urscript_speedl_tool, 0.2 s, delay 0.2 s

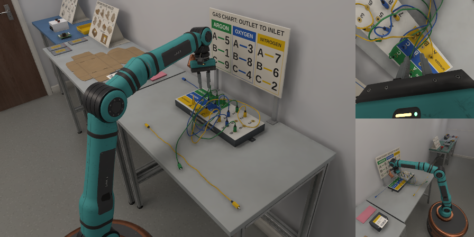R 68 685 1225, 3 97 -24, -100 1 -9, 26. Base. Camera 1717, -5 57 82, 100 8 0

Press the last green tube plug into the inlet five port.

speedl(in_tool([0.191, 0.000, 0.019, -0.06, -0.54, 1.28]), a=5)
rq_move(194)
set_base([0.000, 0.000, 0.00])
